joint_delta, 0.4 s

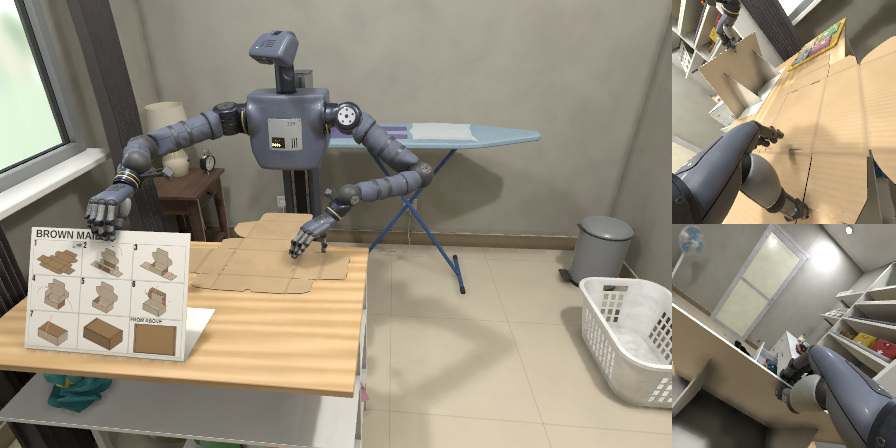R joints 79 45 -71 80 36 -45 48, 770 -283 251, 51 0 -86, 86 0 51, 0, tips 15 44 123, 20 57 125, 4 57 125, -12 58 121, -29 57 109. L joints 23 55 -45 122 58 -43 -4, 442 128 25, 14 -19 -97, -57 79 -23, 96, tips 15 9 123, 21 -106 124, 4 -106 125, -13 -107 122, -28 -104 102. Torso joints 621. Base. Camera 1597 385 745, -87 -13 -47, -12 99 -3

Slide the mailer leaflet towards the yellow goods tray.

R504532505424596573387500t502521490i500486494m500494498r500498499l501498500 L497499499497500508496500t499498501 B500500500
